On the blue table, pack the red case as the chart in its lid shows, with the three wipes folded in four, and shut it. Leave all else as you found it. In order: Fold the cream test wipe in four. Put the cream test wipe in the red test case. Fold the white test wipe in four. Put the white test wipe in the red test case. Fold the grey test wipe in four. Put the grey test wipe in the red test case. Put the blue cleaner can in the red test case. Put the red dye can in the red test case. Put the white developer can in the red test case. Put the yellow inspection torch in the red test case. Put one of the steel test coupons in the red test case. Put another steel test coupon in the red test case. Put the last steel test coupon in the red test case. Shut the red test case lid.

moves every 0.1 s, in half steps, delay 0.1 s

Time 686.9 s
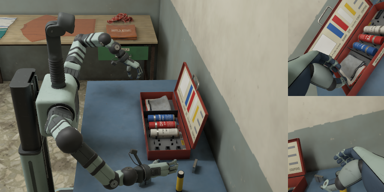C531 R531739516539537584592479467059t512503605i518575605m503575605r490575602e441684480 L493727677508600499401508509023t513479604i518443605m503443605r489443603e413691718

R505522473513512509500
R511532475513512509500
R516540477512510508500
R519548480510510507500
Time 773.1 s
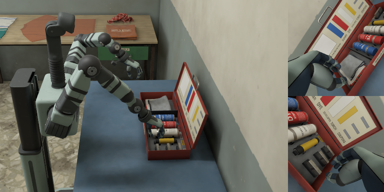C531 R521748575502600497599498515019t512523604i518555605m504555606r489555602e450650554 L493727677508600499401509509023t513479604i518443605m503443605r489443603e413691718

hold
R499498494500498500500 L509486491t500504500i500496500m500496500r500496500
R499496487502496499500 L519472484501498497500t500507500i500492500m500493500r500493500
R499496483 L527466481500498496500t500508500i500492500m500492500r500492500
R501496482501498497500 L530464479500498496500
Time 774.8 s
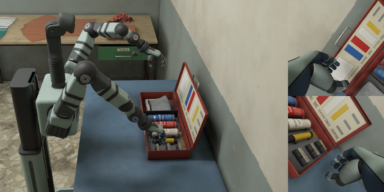C531 R522745558507600500596493526019t512523604i518555605m504555606r489555602e448648536 L525701661520598500402520501040t512487604i518435605m503434605r489434603e433665696

R499496465501494497500 L553486471501498493500
R499496465503494497500 L555490470499496494500
R498496461503494497500 L555494470499496494500e547504458
R498496461501492497500 L555494470499496494500
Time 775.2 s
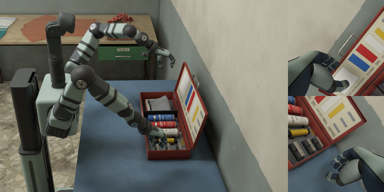C531 R522745551510600502595490529019t512523604i518555605m504555606r489555602e447649528 L538698655524597501403524499040t512487604i518435605m503434605r489434603e442662686

R498496461501494497500 L554496473499496494500
R497496460503494497500 L552496474501496493500
R495496460503494497500 L550496475
R495496460500494496500 L550496475500498496500
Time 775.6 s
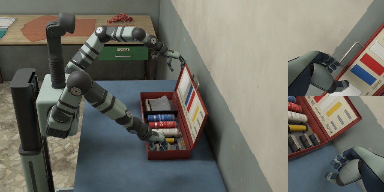C531 R522744542512599504593488534019t512523604i518555605m504555606r489555602e444651519 L551697649528596502404528496040t512487604i518435605m503434605r489434603e451663676

R498496461500494496500 L548496476499496494500
R497498464501494497500 L545498479499496494500
R496498467501494497500 L542498481500498496500
R496498469501496497500 L539498480500498496500
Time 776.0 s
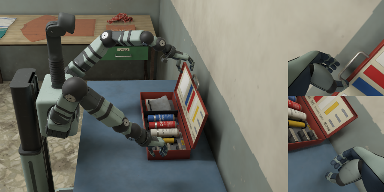C531 R522744534514599505591485538019t512523604i518555605m504555606r489555602e442653512 L562697643531595502405531494040t512487604i518435605m503434605r489434603e459665665

R497498470501496497500 L535498481500498496500
R496496473501496497500 L531500486500498496500
R496498486502498499500 L516500492
R497498497
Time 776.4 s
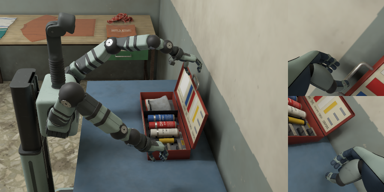C531 R522743527516599507589483541019t512523604i518555605m504555606r489555602e440655506 L571697639534594503406534493040t512487604i518435605m503434605r489434603e465670654

hold
L496498506
hold
hold
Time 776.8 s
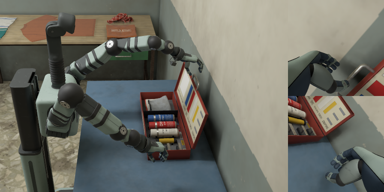C531 R522743526516598507589483541019t512523604i518555605m504555606r489555602e440655506 L572697639534594503406534493040t512487604i518435605m503434605r489434603e466671653

hold
hold
R497498503
R496498506 L493498503
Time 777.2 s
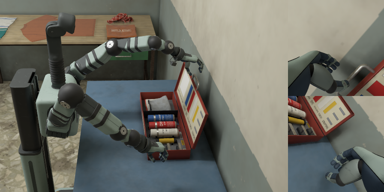C531 R522743526516599507589483541019t512523604i518555605m504555606r489555602e440655506 L572697638534594503406534493040t512487604i518435605m503434605r489434603e466671653

hold
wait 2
Lt500498500i500502500m500502500r500502500
L499506503t500495500i500505500m500505500r500506500
L499510503m500505500
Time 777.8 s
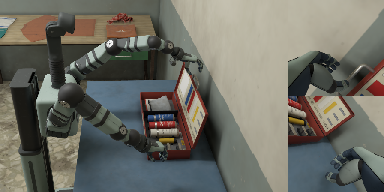C531 R522743527516599507589483541019t512523604i518555605m504555606r489555602e440655506 L571697639534594503406534493039t512487604i518435605m503435605r489434603e465670654

L499510503t500496500i500505500m500505500r500505499
L499508503i500501500m500501500
L499510503t501491498i500505499m500503499r500501500
L499510503t500499500i500501500m500501500
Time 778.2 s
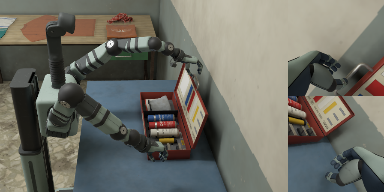C531 R522743527516599507589483541019t512523604i518555605m504555606r489555602e440655506 L572699639534594503406534493029t513482604i518441605m503440605r489441602e466671654

L501510502t500495499i500504499m500502499
L501510502t499503501i500498500m500499500
L499510503i500499500m500500501
L499510503m500500501
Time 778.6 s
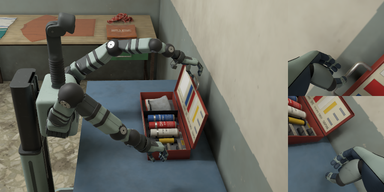C531 R522743527516599507589483541019t512523604i518555605m504555606r489555602e440655506 L573701639534594503406534493023t513478604i518443605m503442605r489441602e467672655

L499510503
L499510503
L499510503
L499510503
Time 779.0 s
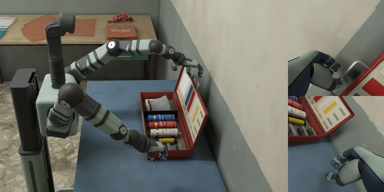C531 R522743527516599507589483541019t512523604i518555605m504555606r489555602e440655506 L573704639534594503406534493026t512480604i518442605m503441606r489441602e467673655

L499510503
L500508504
L500508504498500501500
L501510502
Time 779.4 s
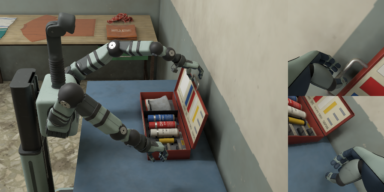C531 R522743527516599507589483541019t512523604i518555605m504555606r489555602e440655506 L574706639534594503406534493026t512480604i518442605m503441606r489441602e468674656

L501510502
L499510503
L499510503
L499510503
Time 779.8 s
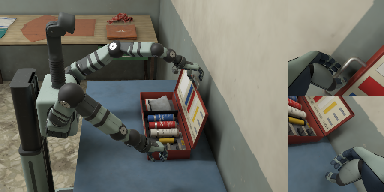C531 R522743527516599507589483541019t512523604i518555605m504555606r489555602e440655506 L575709639534594503406534493026t512480604i518442605m503441606r489441602e468675656

L499506503
hold
L496500502
L496500502
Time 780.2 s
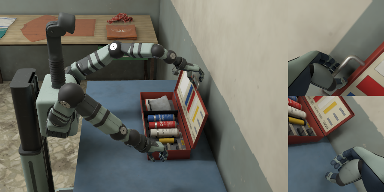C531 R522743527516599507589483541019t512523604i518555605m504555606r489555602e440655506 L575710639534594502406534493026t512480604i518442605m503441606r489441602e469676656

hold
Lt500497500i500502500m500504499r500504500
Lt500495500i500504500m500506499r500506500
Lm500505500
Lt500496500i500504500m500504500r500506500
Lt500496500i500504500m500504500r500506500
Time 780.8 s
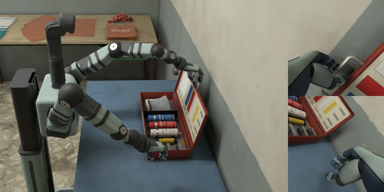C531 R522743527516599507589483541019t512523604i518555605m504555606r489555602e440655506 L575710639534594502406534493018t512476604i518445605m503447605r489446602e469676657

Lt500496500i500504500m500505500r500506500
Lt500496500i500504500m500505500r500506500
Lt500496500i500504500m500505500r500506500
Lt500496500i500504500m500505500r500506500
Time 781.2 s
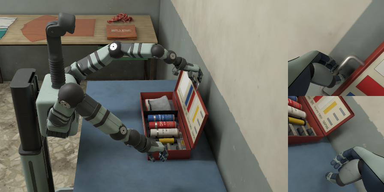C531 R522743527516599507589483541019t512523604i518555605m504555606r489555602e440655506 L575710639534594502406534493008t513472604i518450605m503452605r489453603e469676657

Lt500496500i500504500m500505500
Lt500496500i500504500m500504500
Lt500496500i500504500
Lt500496500i500505500
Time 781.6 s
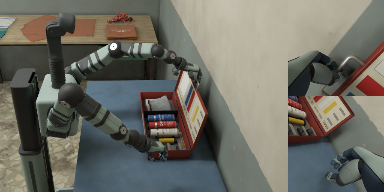C531 R522743527516599507589483541019t512523604i518555605m504555606r489555602e440655506 L575710639534594502406534493000t513467604i518454605m503457605r489457603e469676657

Lt500495498i500502499m500502499r501501499
Lt501488495i499506497m500504498r501503499
Lt502482492i499510495m500506497r501504498
Lt502482492
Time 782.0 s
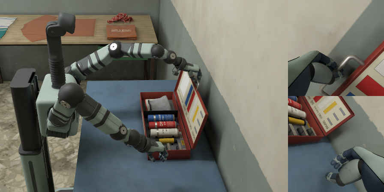C531 R522744527516599507589483541019t512523604i518555605m504555606r489555602e440655506 L575711639534594502406534493000t513464604i517456605m503459605r490458602e469676657

Lm501504498
Li499509496
hold
hold
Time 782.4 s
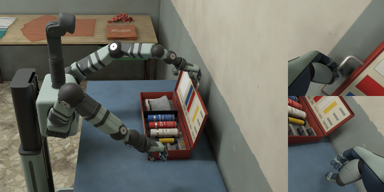C531 R522743527516599507589483541019t512523604i518555605m504555606r489555602e440655506 L575711639534594502406534493000t513464603i517457605m504461604r490459602e469676657

Li500510496r500502499
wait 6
L496494502
hold
hold
L495494503
L490494502501500497500
L486494502
R496496502 L481492502501498497500
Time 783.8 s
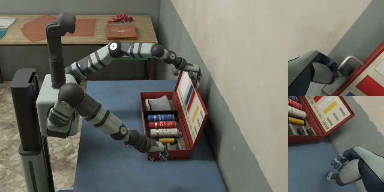C531 R522744527515599507589483541019t512523604i518555605m504555606r489555602e440655506 L575711639534594503406534493000t513464604i517457605m504461604r489459602e468675658

L481494502
L483494501499500498500
L485496500499500498500t502484493
L486496502e499502512
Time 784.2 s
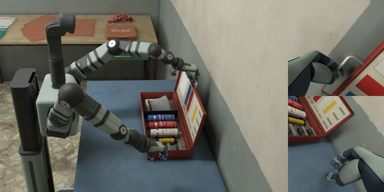C531 R522743527516599507589483541019t512523604i518555605m504555606r489555602e439655506 L572710639536593503407536492000t513464604i517457605m504461604r489459602e466673661

L484496503501500497500
L483496501
L483494501t502483492
L486496502499500498500i500509496
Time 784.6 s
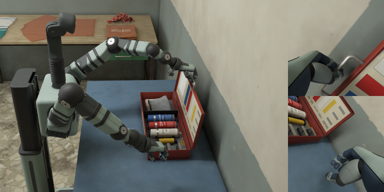C531 R522743527516599507589483541019t512523604i518555605m504555606r489555602e440655506 L570710639537593503408538493000t513464604i517457605m504461604r489459602e465672664

L486496502
L485494500499500498500i499509496
L485494500
L485494500501500497500
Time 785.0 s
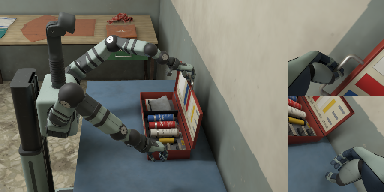C531 R522743527516599507589483541019t512523604i518555605m504555606r489555602e440655506 L567709639538592503408539492000t513463603i519457605m504461604r489459602e463671666

L483494501
L483494501
L483492501499500498500
L485494500
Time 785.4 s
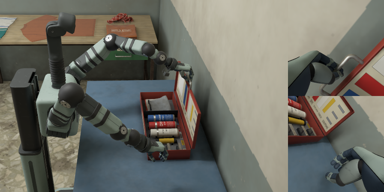C531 R522743527516599507589483541019t512523604i518555605m504555606r489555602e440655506 L565709638539592503408540493000t513463603i517457605m504461604r489459602e462670668

L485494500501500497500
L483494501
L483494501499500498500
L485494500499500498500
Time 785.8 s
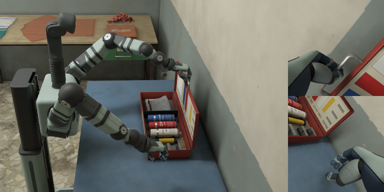C531 R522743527515599507589483541019t512523604i518555605m504555606r489555602e440655506 L562709638541591504409541493000t513463603i517457605m504461604r489459602e460669670

L485494500
L483494501501498497500
L483494501
L485494500499500498500r500502499
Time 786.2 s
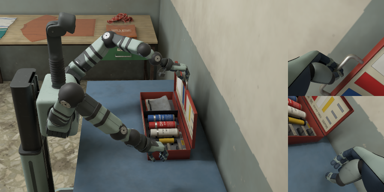C531 R522743527516599507589483541019t512523604i518555605m504555606r489555602e440655506 L560709638542591504410542493000t513463603i517457605m504461604r489459602e459668672

L485494500
L483494501499500498500
L483494501501500497500
L483494501501500497500
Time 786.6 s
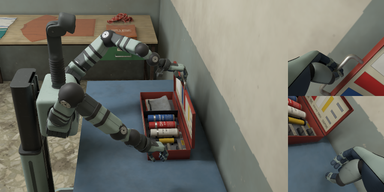C531 R522743527515599507589483541019t512523604i518555605m504555606r489555602e440655506 L557709638543590503410543493000t513463603i517457605m504461604r489459602e457667673

L483494501
L483494501499500498500
L483494501r501502500
L483494501501500497500
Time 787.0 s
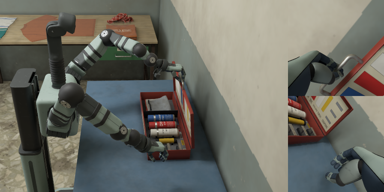C531 R522743527515599507589483541019t512523604i518555605m504555606r489555602e440655506 L555709637545589504411545493000t513463603i517457605m504461604r489459602e456666675

L483494501
L485494500499498498500r500503499
L485494500
L483494501499500498500
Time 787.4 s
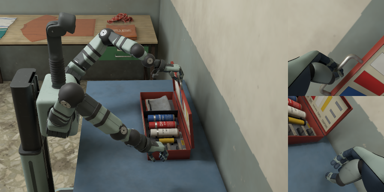C531 R522743527515599507589483541019t512523604i518555605m504555606r489555602e440655506 L552709637546589504412546493000t513463603i517457605m504461604r489459603e455666676

L483496501
L483496501501500497500r501503499
L483496501501500497500
L483496501
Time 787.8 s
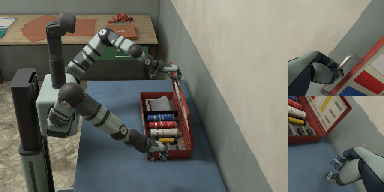C531 R522743527515599507589483541019t512523604i518555605m504555606r489555602e440655506 L550710637547588504412547493000t513463603i517457605m504461604r489459603e454665677

L483496501499500498500t501483492e502506508
L483496501
L483496501499500498500r501503498
L483496501
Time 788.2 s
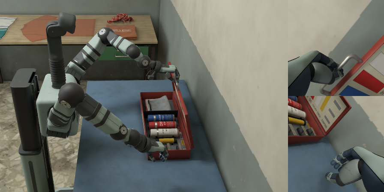C531 R522743527515599507589483541019t512523604i518555605m504555606r489555602e440655506 L548710637549587504413549493000t513463603i517457605m504461604r489459603e453666679

L483496501501500497500
L483496501r500502499
L483496501
L483496501499500498500
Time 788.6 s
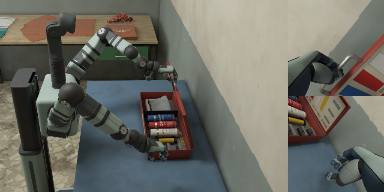C531 R522743527515599507589483541019t512523604i518555605m504555606r489555602e440655506 L545711637550587504414550493000t513463603i517457605m504461604r489459602e452665680

L483496501
L483496501501498497500
L483496501
L483496501499500498500i500508496
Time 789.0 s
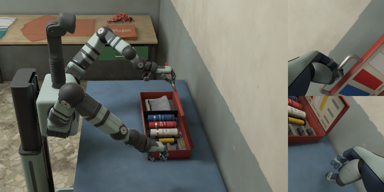C531 R522743527515599507590483541019t512523604i518555605m504555606r489555602e440655506 L543711637551586504414551493000t513463603i517457605m504461604r489459602e451665681

L483496501
L483496501501500497500
L483496501i499507497
L483498501499500498500r501503499
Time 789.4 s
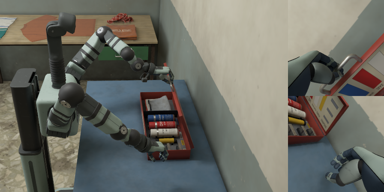C531 R522743527515599507589483541019t512523604i518555605m504555606r489555602e440655506 L541712636552585504415552493000t513463603i518457604m504461604r489459603e450665681

L483498501
L483498501499500498500
L483498501
L483498501501498497500
